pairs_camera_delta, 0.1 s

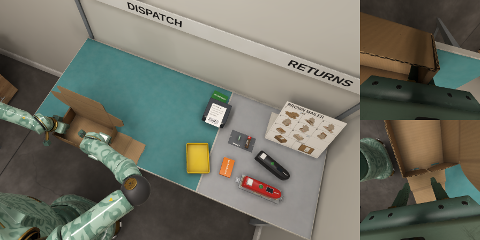R -342 130 1153, -6 19 98, 39 -90 20, 54. L -576 30 1268, 9 7 99, -93 -35 10, 10. Base. Camera 1235, 5 -37 -93

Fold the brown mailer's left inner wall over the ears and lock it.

R: position x=+13 y=+30 z=-1 rotation rx=+8.8 ry=-0.3 rz=-0.8 grip=-4 | L: position x=-1 y=-1 z=+5 rotation rx=+1.0 ry=+0.1 rz=+0.0 grip=-2 | base forward=+0 left=+0 turn_left=+0.0
